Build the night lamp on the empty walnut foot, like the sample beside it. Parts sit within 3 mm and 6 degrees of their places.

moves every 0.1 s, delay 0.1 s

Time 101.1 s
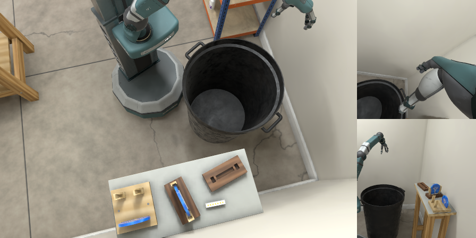C574 R594696397500600500595500467096t515488623i521606624m504606625e491685428

hold
Rm500498500
Ri498500500m500481499
Ri496500500m500456485
Ri495500500m501444462
Ri496500500m502456456
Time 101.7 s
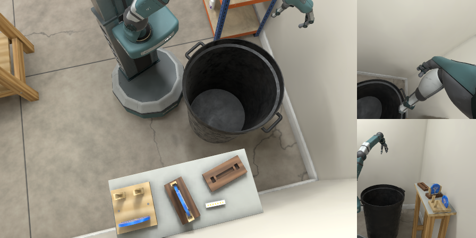C574 R594696397500600500595500467087t515488623i519605624m504575619e491685428

Rm502480467
Rm501495485
Rm501498493
Rt500501500i500499500m500500495
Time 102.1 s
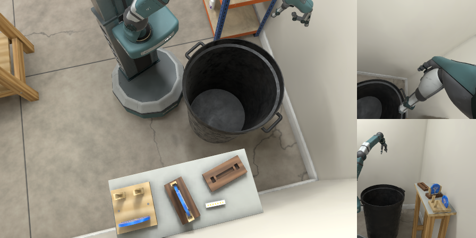C574 R594696397500600500595500467072t515488623i516605624m506544579e491685428

R498506500499499500500
R496515500497497499500
R493527501495494499500i500501500
R490537501493492498500
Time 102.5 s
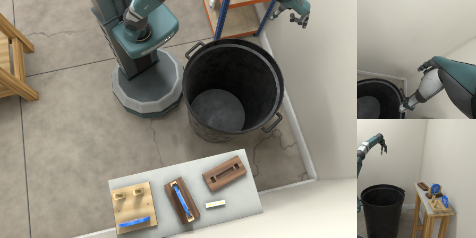C574 R593700397501600498595498470070t515489623i516604624m506544574e488683429

R488544501491490498500
R486548501490490498500
R486551501490490498500
R487551501489490499500
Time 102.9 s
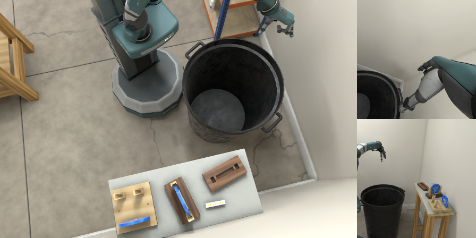C574 R588720397505599484599492485071t515489623i516605624m506544574e474676433

R487551501489490499500
R486551501489490499500
R486551501489490499500
R487551501489491499500
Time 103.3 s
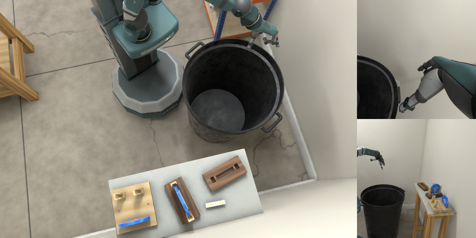C574 R583741396511595470599489502071t515489623i516605624m506544574e467673436

R487551501489491498500
R486551501489491498500
R486550501488491499500
R487551500488491499500
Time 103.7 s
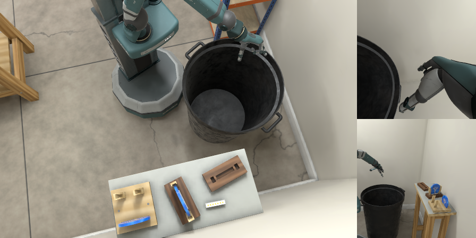C574 R577763396518588456598489517071t515489623i516605624m506544574e468674436

R487551501488492499500
R487551501488492499500
R487551501488492499500
R487552501488492499500
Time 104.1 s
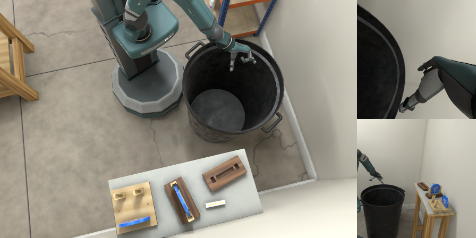C574 R572785396526579444595492531071t515489623i516605624m506544574e476676433

R487549501488493499500
R489543501489494499500
R491534500491495499500
R494524500494497499500
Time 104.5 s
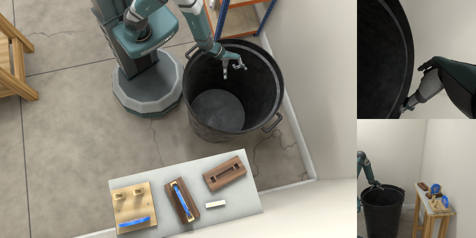C574 R567806396533567433591497542071t515489623i516605624m506544574e493687427

R496514500496498499500
hold
R500501500
hold
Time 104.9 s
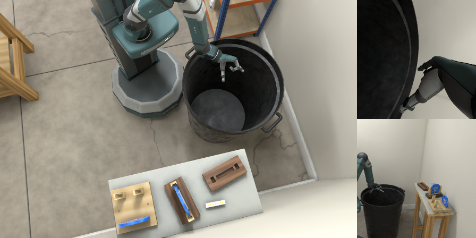C574 R566809396535564432590498544071t515489623i516605624m506544574e497689426

hold
R500498500
R500495500e499495500
R500491500e500491500
R500487500e501487500
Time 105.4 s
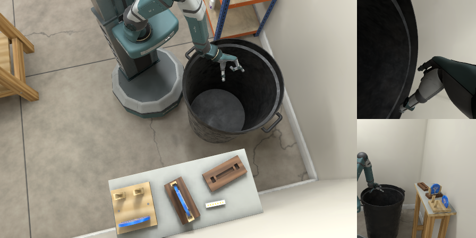C574 R566808396535564432590498544071t515489623i516605624m506544574e496689426

R500484500e501483500
R500480500e499480500
R500476500e496477501
R499475500e495476502
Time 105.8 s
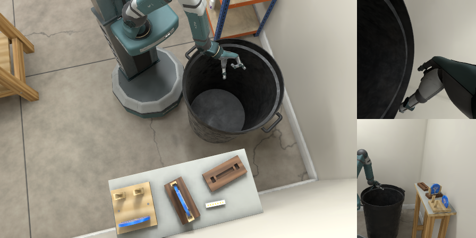C574 R566800396535564432590498544071t515489623i516605624m506544574e496682426

R499478500e498478501
R500481500e501480500
R500481500e501480500
R500480500e500480500
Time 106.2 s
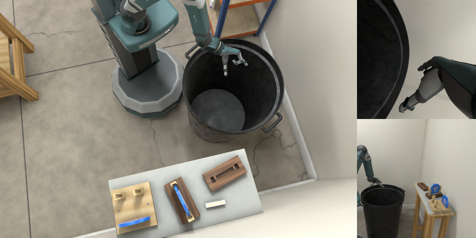C574 R566791396535564432590498544071t515489623i516605624m506544574e495672426

R500480500e500480500
R500480500e500479500
R500480500e500480500
R500481500e500480500
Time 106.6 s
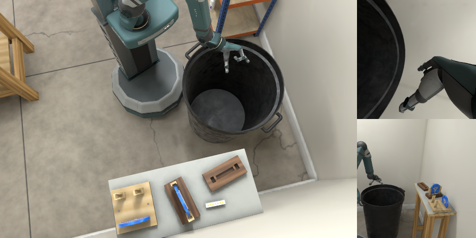C574 R566782396535564432590498544071t515489623i516605624m506544574e495663426

R500481500e500481500
R500481500e500480500
R500481500e500480500
R500481500e500480500
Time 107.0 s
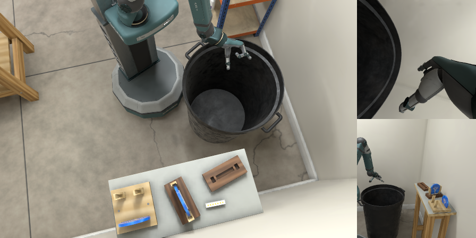C574 R566773396535564432590498544071t515489623i516605624m506544574e495655426

R500481500e500480500
R500481500e500480500
R500481500e500480500
R500479499e499479500
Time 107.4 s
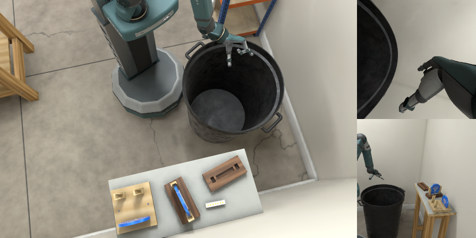C574 R566765396535564432590498544071t515489623i516605624m506544574e495647426

R500480499e500479500
R499480500e500480500
R500480500e500480500
R500480500e500479500
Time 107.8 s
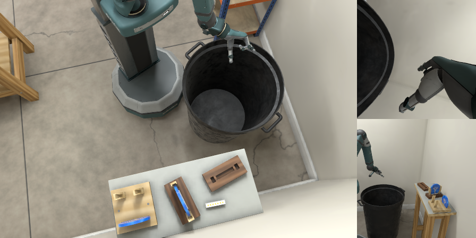C574 R566756396535564432590498544071t515489623i516605624m506544574e495638426

R500481500e501480500
R500480500e500480500
R500480500e500480500
R500481500e500480500
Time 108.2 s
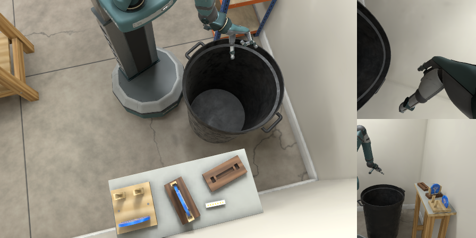C574 R566748396535564432590498544071t515489623i516605624m506544574e495630426

R500481500e500480500
R500481500e500480500
R499483500e502482499
R499487500e505485498
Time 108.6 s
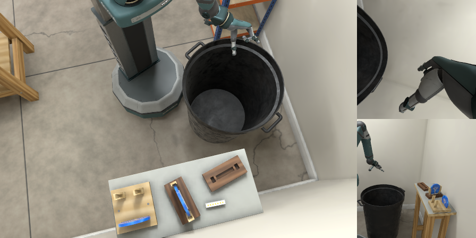C574 R566740396535564432590498544071t515489623i516605624m506544574e495621426

R500492500e504490499
hold
hold
hold
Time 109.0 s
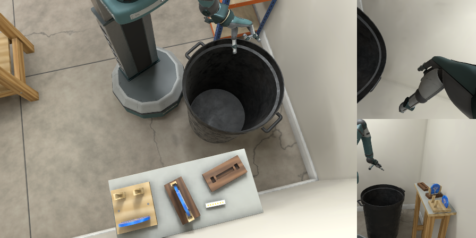C574 R566737396535564432590498544071t515489623i516605624m506544574e497617426

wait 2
B500500499
B500500494
B500500486
R500499499 B500500477
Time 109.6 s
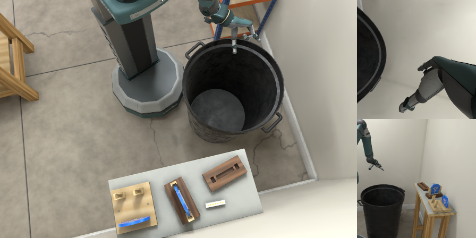C574 R565737395534564431590498543071t515489623i516605624m506544574e496617425

B500500469
B500500461
R499500499 B500500454
B500500447
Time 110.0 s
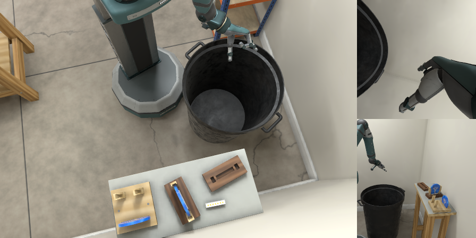C574 R560737384529564429593498536071t515489623i516605624m506544574e493617420

B500500440
B500500435
B500500430
B500500426
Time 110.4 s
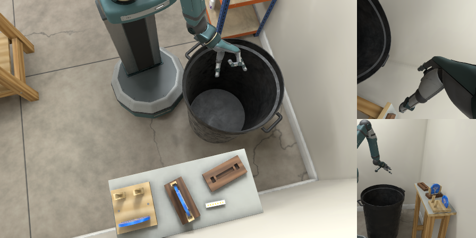C574 R546737364516564425598498519071t515489623i516605624m506544574e487617411

B500500422
R499499499 B500500420
B500500417
B500500416
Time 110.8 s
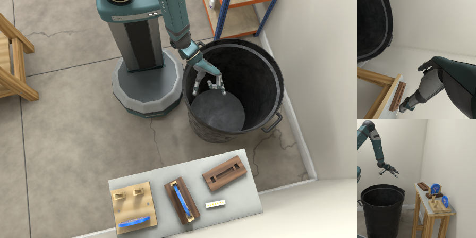C574 R518737339496564423600498493071t515489623i516605624m506544574e471617398

R500500500501500500500 B500500416
B500500417
R499500500500500500500 B500500418
B500500420
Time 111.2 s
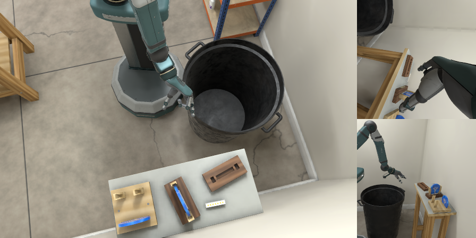C574 R491737324479565427596498471071t515489623i516605624m506544574e460617393

B500500424
B500500428
R501499500 B500500432
B500500437
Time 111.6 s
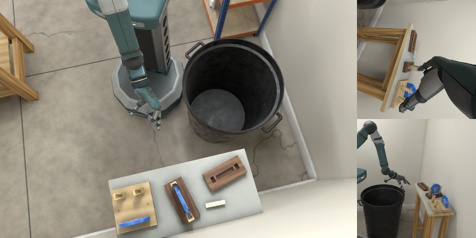C574 R459737315463564433586498450071t515489623i516605624m506544574e445617389

B500500444
B500500451
R500500501 B500500458
B500500465
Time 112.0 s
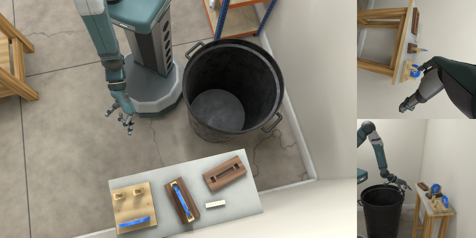C574 R435737313452565441577498436071t515489623i516605624m506544574e434617389

R500500500 B500500473
B500500481
R501500500 B500500490
B502500497
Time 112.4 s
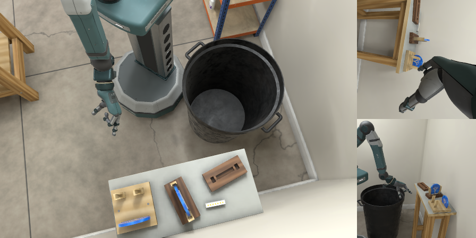C574 R423737314447565445571498429071t515489623i516605624m506544574e428617389

B508500501
R500500500500500500500 B517500502
B528500503
B537500504
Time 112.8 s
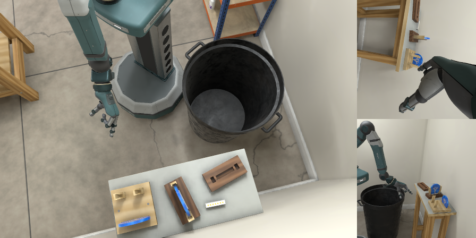C574 R421737311447564445571498429071t515489623i516605624m506544574e426617387

B546500505
B553500505
B559500506
B563501506
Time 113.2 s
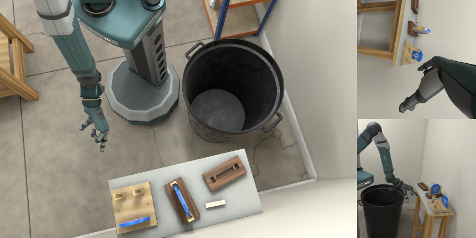C574 R412737296447564444571498430071t515489623i516605624m506544574e416617371

B566501507
B568500505
B569500504
B569500506
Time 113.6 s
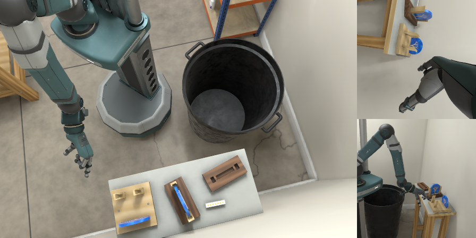C574 R399737272449564444573498431071t515489623i516605624m506544574e402617347

B566501507
B561501506
B556500504
R500499501 B550500503
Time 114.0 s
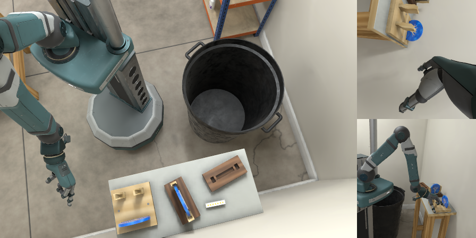C574 R386737247450565443574498433071t515489623i516605624m506544574e388617323

B542500504
B534500504
B525500502
B514500502
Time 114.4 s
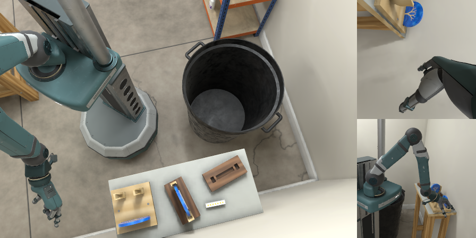C574 R377737231450565442575498434071t515489623i516605624m506544574e379617307

hold
hold
hold
hold
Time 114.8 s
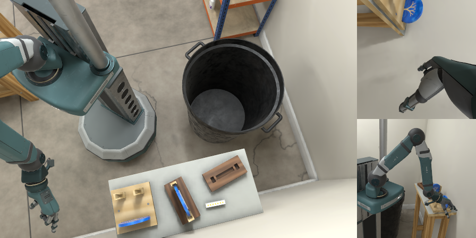C574 R376737228450565442575498434071t515489623i516605624m506544574e377617304

R503491498500499500500
R509480497500498500500
R516470495500497500500
R524466491500495500500
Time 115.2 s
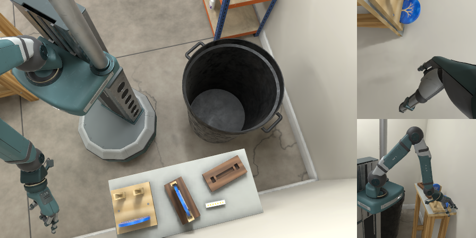C574 R378733228451565441576498435071t515489623i516605624m506544574e378614308

R534470488500493500500
R542478487500491500500
R548488487500490500500
R551495489500490500500
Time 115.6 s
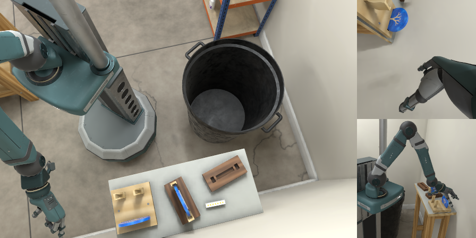C574 R391721223457564437582498443071t515489623i516605624m506544574e381609316

R553499491500490500500
R553500493500490500500
R554500496499490500500
R554500498499490500500
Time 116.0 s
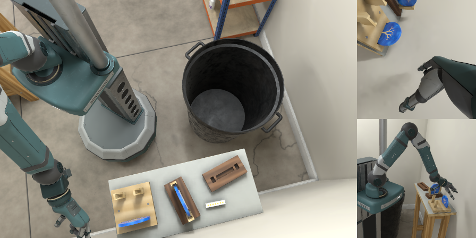C574 R413719218466564431589499455071t515489623i516605624m506544574e388611314

R555500501500490500500
R554501503500490500500
R554500505500490500500
R553500506500491500500
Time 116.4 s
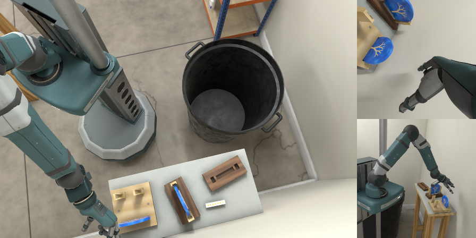C574 R439719217477564426595499470071t515489623i516605624m506544574e398615312

R554499508500491500500
R553500511500491500500
R553500513499491500500
R552500515499491500500
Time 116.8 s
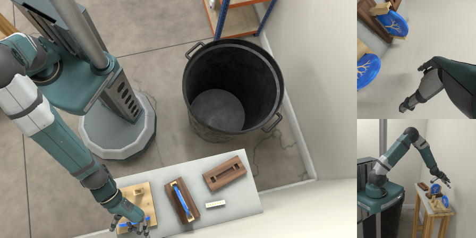C574 R459719220486564424598500481071t515489623i516605624m506544574e404618312

R552500517500491500500
R551500518500491500500
R551499520500491499500
R550500522500491499500
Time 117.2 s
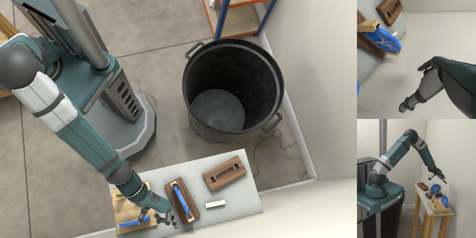C574 R481719226496563423600500494071t515489623i516605624m506544574e412622313

R548503523500491500500
R547507524500492500500
R545513525500492499500
R542520526499492499500
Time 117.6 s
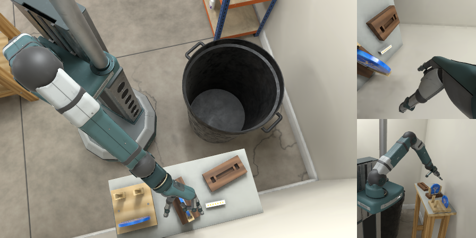C574 R501721235505563423600500507071t515489623i516605624m506544574e421626315

R537529524499493500500
R532535522500494500500
R527541519500495500500
R523545517500496500500
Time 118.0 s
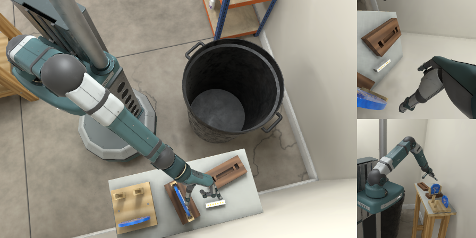C574 R518733244513563423599500517071t515489623i516605624m506544574e431636315

R519547515500496500500
R518546512500497499500
R514541504
R510536496
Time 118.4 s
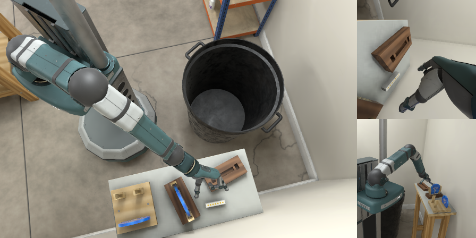C574 R527752250517563424598500522071t515489623i516605624m506544574e440651314

R506526492
R503517492500500500500
R501508495
R500502498500500500500
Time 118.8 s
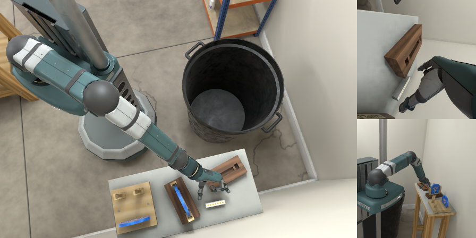C574 R530764247516563424598500521071t515489623i516605624m506544574e443664312

R500500500
hold
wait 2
R502505495
R504510489499501499500t500505501i500496501
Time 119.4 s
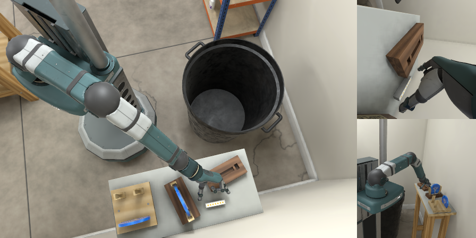C574 R530765246516563424598500521071t515489623i516605624m506544574e443665311

R504512486
R503511487500501500500t500504501i500496501
R502509489500501500500
R502507491
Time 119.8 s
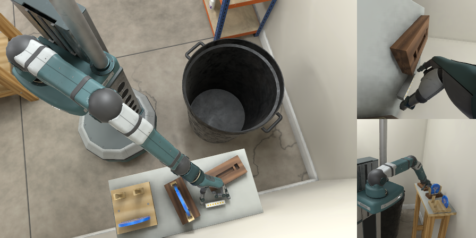C574 R531770241515562423598500520065t515493624i516601625m506544574e443672309

hold
R500501499500500500500
hold
Rt500506500i499494500
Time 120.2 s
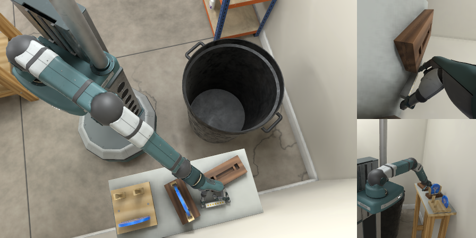C574 R532772239515562423598500519064t515493624i516600625m506544574e443676309

hold
Ri500495500
Rt500505500i500495500
Rt500506500i500495500
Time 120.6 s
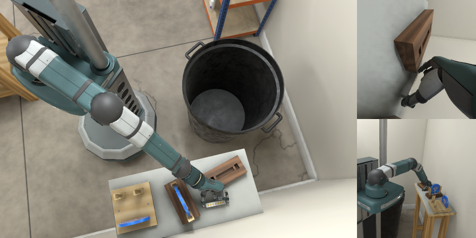C574 R532772239515562423598500519055t515499624i515594625m506544574e443676309

Rt500506500i500495500
Rt500503500i500498500m500500499
Rm500500498
R500495500m500500497
R499488501i500497501
R495481503
